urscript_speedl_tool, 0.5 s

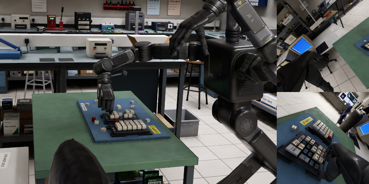R -117 548 1702, -3 100 6, 27 6 -96, 13, tips 17 26 107, 18 65 104, 6 43 74, -10 40 65, -22 40 58. L 169 177 1222, 0 100 0, 96 0 27, 96, tips 15 12 123, 21 -106 124, 4 -106 125, -13 -107 122, -28 -104 102. Base. Camera 589, 1 25 97, 100 -4 0

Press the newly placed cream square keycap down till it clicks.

speedl(in_tool([0.002, 0.000, 0.013, 0.02, -0.01, 0.00]), a=5) # right
rq_move(213) # right
set_thumb([0.000, 0.000, 0.000]) # right
set_index([0.000, 0.006, 0.006]) # right
set_middle([0.000, 0.000, 0.000]) # right
set_ring([0.000, 0.000, 0.000]) # right
set_little([0.001, -0.002, 0.003]) # right
speedl(in_tool([0.000, 0.003, -0.001, 0.01, 0.00, 0.00]), a=5) # left
rq_move(0) # left
set_thumb([0.000, 0.000, 0.000]) # left
set_index([0.000, 0.000, 0.000]) # left
set_middle([0.000, 0.000, 0.000]) # left
set_ring([0.000, 0.000, 0.000]) # left
set_little([0.000, 0.000, 0.000]) # left
set_base([0.000, 0.000, 0.000])
